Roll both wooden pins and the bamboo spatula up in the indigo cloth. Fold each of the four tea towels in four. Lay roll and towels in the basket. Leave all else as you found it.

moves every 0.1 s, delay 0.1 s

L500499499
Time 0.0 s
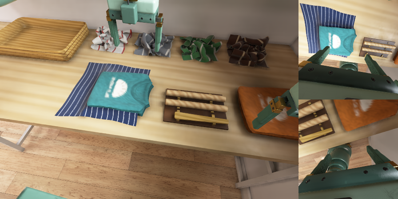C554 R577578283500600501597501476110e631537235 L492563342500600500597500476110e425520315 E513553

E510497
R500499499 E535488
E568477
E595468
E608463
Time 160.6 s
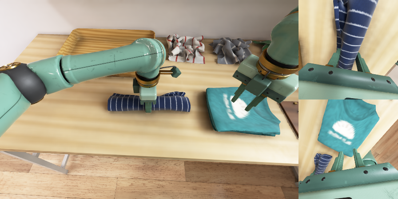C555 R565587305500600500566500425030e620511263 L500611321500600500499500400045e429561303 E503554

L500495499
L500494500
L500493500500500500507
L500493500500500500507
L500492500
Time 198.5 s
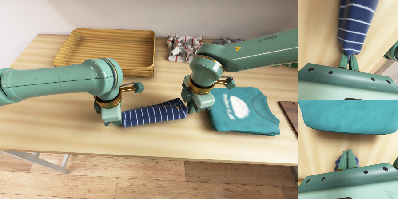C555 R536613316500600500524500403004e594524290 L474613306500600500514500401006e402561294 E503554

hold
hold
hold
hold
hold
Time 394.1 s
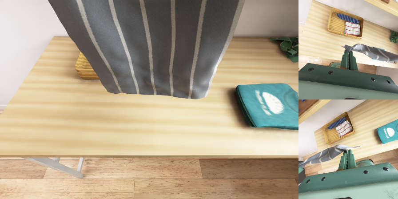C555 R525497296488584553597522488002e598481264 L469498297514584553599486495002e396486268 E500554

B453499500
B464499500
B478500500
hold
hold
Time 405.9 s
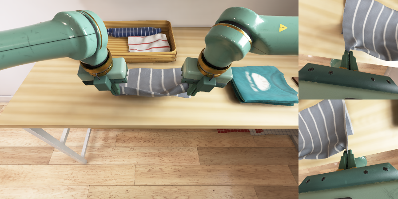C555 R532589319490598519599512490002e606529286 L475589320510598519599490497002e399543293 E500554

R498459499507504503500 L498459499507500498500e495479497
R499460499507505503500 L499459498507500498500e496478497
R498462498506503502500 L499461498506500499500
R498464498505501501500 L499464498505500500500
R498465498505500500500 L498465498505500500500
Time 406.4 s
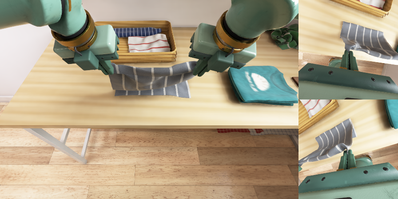C555 R531566318487594533597519484002e608519282 L474566320514594532599487496002e396531292 E500554

R498466498505500500500 L498466498505500500500
R498467497505500500500 L498467497505499500500
R498467498505501500500 L499467497505499500500
R498467498505501500500 L499467498505500500500
R498468497505500500500 L499467498505500500500e501482495
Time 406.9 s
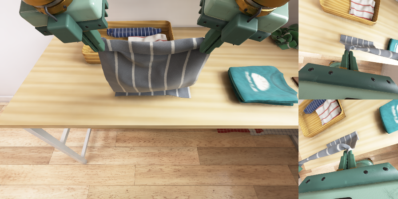C555 R530547317488590541597520485002e607509279 L473547319514590541599487495002e396517289 E500554

R498467496504500500500e499491497 L498467497504500500500e501483494
R498467496503500500500e495484495 L498467496503500500500e502482492
R498468497502500500500 L498467496502500500500
R498468496502501500500 L499468495502500500500
R498469496502501500500 L499470497502500500500
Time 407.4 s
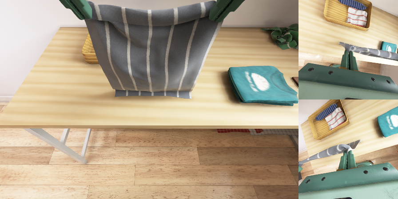C555 R529529316488587547597521487002e605500276 L472529317514587547599487494002e396507285 E500554

R498469499503500500500 L499469499502499500500
R499469500 L500469500
R500473502 L500473502501500500500
R500494509 L500494509e505504506
R500517517 L500517517e502518513
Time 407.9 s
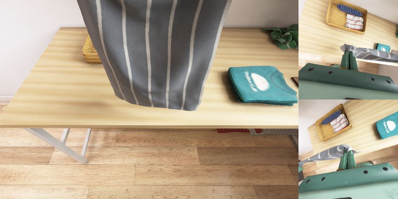C555 R528513315488586550597521487002e601491273 L472513317514586549599487495002e399497282 E500554

R500526522 L500527523
R500526522499500500500 L500526522499500500500
R500523521499500500500 L499524520
R500523521499500500500 L499524521499500500500
R500524522 L500524523
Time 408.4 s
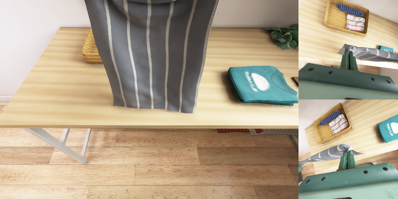C555 R529525326488586549597521487002e601498278 L472525328514586548599487495002e399508288 E500554

R501523523499500501500 L500523523499500500500
R501522523 L500522522
R500522522499500500500 L500523522499500500500e505525510
R500523522498500500500 L500523522498500500500e505525509
R500523523498500500500 L499524523498500500500e507520508
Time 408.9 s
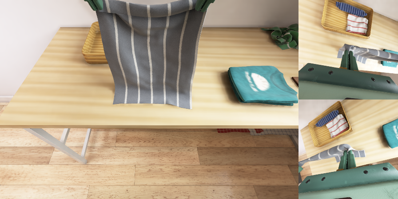C555 R529538339488588547597521486002e600506284 L472538341514588546599487495002e402520294 E500554

R500523524497500500500 L500524523498500500500
R500523524497500500500 L500523523497500500500
R500522523497499500500 L499522523497500500500
R500521522498499500500 L500522523497500500500
R500521521498500500500 L500521521497500500500
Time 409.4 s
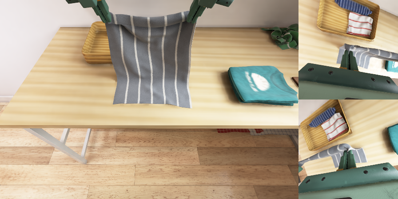C555 R529551353488591541597519485002e595513290 L473551354514590540599487495002e407530298 E500554

R500520519497500501500 L500520518497500500500
R500518516497500501500 L500519516498501500500
R500517514497500500500 L500517515498501500500
R500516513497500500500 L500516512497500500500
R500513511498500500500 L500514510497500500500
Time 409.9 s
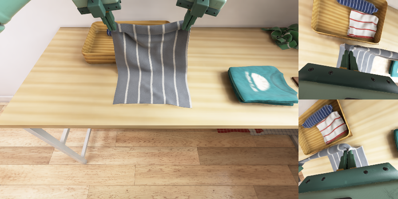C555 R530563363487593535597519485002e589519294 L473563365514593535599487495002e413536300 E500554

R500508506499500500500 L500508506
hold
hold
hold
hold
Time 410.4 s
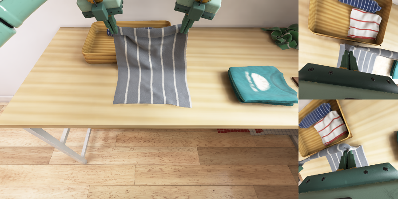C555 R530567367487594533597519484002e586522296 L473567368514594532599487495002e416538301 E500554

hold
hold
hold
R502510494497499499500 L500510493497500500500
R503521488494497498500 L501522487494500500500
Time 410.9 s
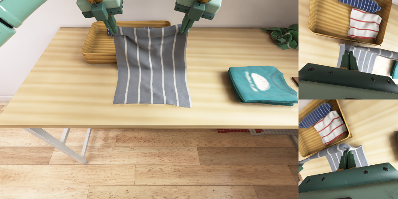C555 R530567367487594533597519484002e587521296 L473567368514594532599487495002e416538301 E500554

R503525486493497498500 L502525486494500500500
R503523485494497499500 L502523485494500501500
R503520484495497499500 L501520484494500501500
R503519484495498498500 L502519484495500501500
R502518483495499498500 L502518484495500501500
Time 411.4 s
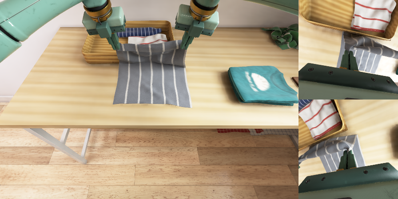C555 R531579359488597522598514488002e589526296 L473579361512597521599488497002e414543300 E500554

R501517482495498499500 L501517484495500501500
R502517482495498499500 L502516483495500501500
R502516482496498499500 L502516483495500501500
R501516482496498499500 L502516483496500501500
R501516482495498498500 L502516484496500501500
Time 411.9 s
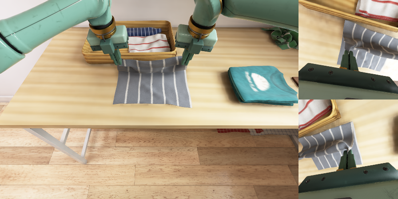C555 R532589350490599513599511490002e592530295 L474589352510599513599490498002e412547299 E500554

R502515482495498498500 L502515484495500501500
R503515483494499499500 L502516484494500501500
R503516482494499500500 L503516484493501501500
R502516482494498500500 L503515484494501500500
R501514483494498499500 L502514484494500500500
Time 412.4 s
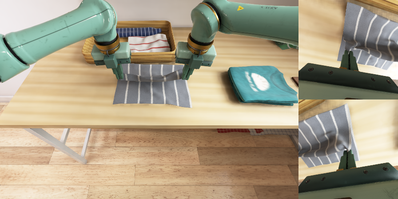C555 R533598340492600503599508492002e594534294 L475599343508600502600492498002e412551299 E500554

R501513483494498499500 L501513484494500501500e502509499
R501513484494498499500 L501512484494500501500
R501512484494498499500 L501510484494500501500
R500510484494497499500 L500509485494501501500
R499509484495497499500e500508500 L500507484495501501500
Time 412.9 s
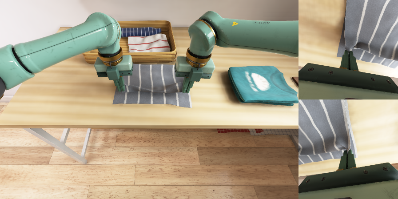C555 R533606332493599491600506495002e594537294 L476606335506599491600493499002e412555298 E500554

R499508484496499499500 L500506484496500501500
R500506484497500500500 L500506484497500500500
R501505483498500500500 L500505484497500500500
R501504484498500500500 L500504484
R500502490 L500502489499500500500
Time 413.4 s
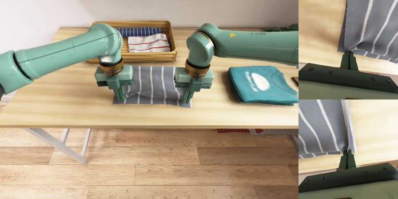C555 R533610323494599484600505497002e596540293 L476610326505599484600495499002e410556297 E500554

hold
R500499499
hold
hold
R500500499 L500500499
R500501497 L500502497
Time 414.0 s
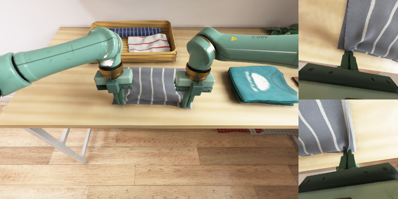C555 R533611320494598483600505497002e597541293 L475610323505598483600495499002e409557296 E500554

R500502496 L500504496
R500502497 L500504496
R500501498 L500503497
L500502498
R500499499
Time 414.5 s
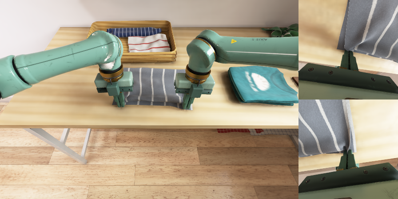C555 R533612319494598483600505497002e597541292 L476612322505598483600494499002e409558296 E500554

hold
R501500499500500500515 L499501499499500500512
R504500499500500500512 L496500499
R506500500500500500513 L494501500500500500522
R506499500 L492501500
R506499500500500500521 L492501499500500500511
